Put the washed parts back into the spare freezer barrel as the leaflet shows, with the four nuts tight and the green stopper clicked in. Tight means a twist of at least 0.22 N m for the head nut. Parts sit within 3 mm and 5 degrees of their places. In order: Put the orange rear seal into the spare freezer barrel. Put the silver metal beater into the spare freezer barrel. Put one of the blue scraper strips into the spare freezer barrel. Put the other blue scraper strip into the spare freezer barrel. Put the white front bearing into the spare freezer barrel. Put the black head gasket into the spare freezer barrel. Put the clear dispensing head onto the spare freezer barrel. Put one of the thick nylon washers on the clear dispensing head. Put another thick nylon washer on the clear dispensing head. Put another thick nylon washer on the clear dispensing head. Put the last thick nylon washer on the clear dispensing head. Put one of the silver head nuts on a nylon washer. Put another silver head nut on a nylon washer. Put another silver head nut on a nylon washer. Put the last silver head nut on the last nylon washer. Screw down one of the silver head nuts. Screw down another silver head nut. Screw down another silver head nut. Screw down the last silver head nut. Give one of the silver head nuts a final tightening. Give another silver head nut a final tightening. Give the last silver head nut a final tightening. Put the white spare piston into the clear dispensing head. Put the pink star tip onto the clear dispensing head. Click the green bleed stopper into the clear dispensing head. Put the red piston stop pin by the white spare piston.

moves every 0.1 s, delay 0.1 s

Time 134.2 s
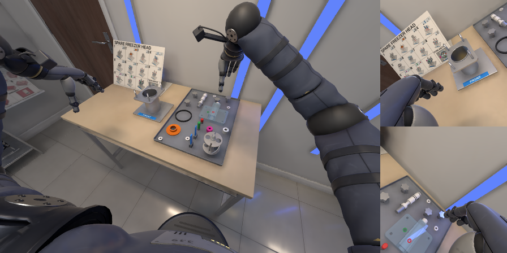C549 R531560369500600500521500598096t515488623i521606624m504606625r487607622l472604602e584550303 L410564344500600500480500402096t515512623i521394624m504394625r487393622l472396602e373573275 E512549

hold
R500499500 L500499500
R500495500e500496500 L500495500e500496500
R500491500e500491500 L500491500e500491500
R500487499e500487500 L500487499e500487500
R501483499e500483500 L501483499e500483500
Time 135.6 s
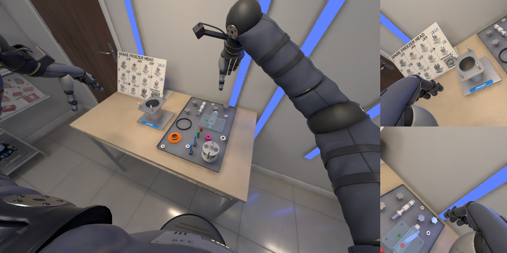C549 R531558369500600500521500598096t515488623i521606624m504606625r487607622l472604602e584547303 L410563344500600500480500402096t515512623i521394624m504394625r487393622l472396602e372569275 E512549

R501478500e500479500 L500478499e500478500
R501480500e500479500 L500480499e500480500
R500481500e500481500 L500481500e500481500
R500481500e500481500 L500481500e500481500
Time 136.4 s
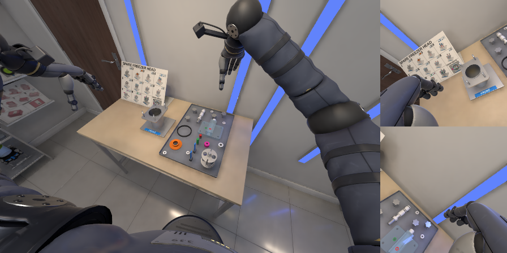C549 R531559369500600500521500598096t515488623i521606624m504606625r487607622l472604602e584549303 L410563344500600500480500402096t515512623i521394624m504394625r487393622l472396602e372571275 E512549

R501480500e501479500 L500480500e500480500
R500479500e500480500 L500480499e500480500
R500479500e499480500 L500479500e500480500
R500479500e500480500 L500479500e500480500
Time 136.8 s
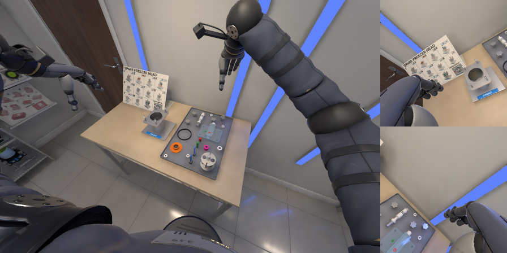C549 R531558369500600500521500598096t515488623i521606624m504606625r487607622l472604602e584547303 L410562344500600500480500402096t515512623i521394624m504394625r487393622l472396602e372569275 E512549

R500481500e500480500 L500480500e500481500
R500481500e500481500 L501482499e500482500
R501482500e500482500 L501482500e500482500
R500481499e500481500 L500481500e500480500
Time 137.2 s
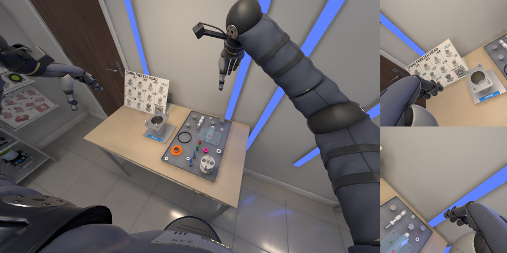C549 R531558369500600500521500598096t515488623i521606624m504606625r487607622l472604602e584549303 L410563344500600500480500402096t515512623i521394624m504394625r487393622l472396602e372571275 E512549

R500480499e500480500 L500480500e500480500
R500480500e500481500 L500481499e500481500
R500482500e500482500 L500482499e500482500
R500485500e501484500 L500484500e501485500
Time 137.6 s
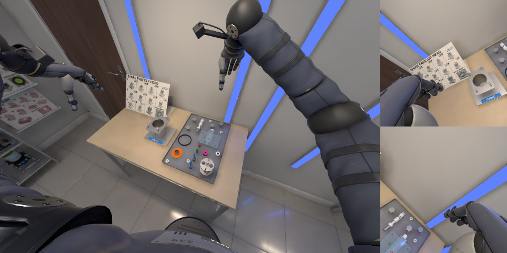C549 R531558369500600500521500598096t515488623i521606624m504606625r487607622l472604602e584547303 L410562344500600500480500402096t515512623i521394624m504394625r487393622l472396602e372570275 E512549

R501489500e502486499 L500488500e502489500
R501493500e501491499 L500493500e502494499
hold
hold
